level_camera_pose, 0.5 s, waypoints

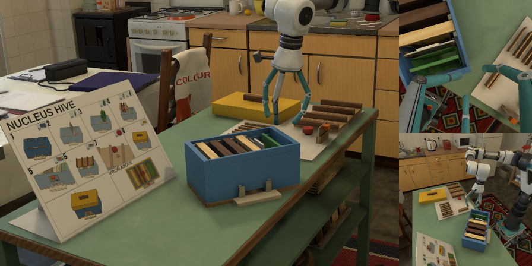R 189 482 1427, -14 99 7, 45 0 89, 55, tips 0 -13 200, 38 22 200, -38 23 200. Base. Camera 631, -2 34 94, 100 5 0
R547620607486599507545500589055t500500500i500500500m500500500 B500500500

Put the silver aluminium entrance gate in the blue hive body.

R570628629474595515477478595056
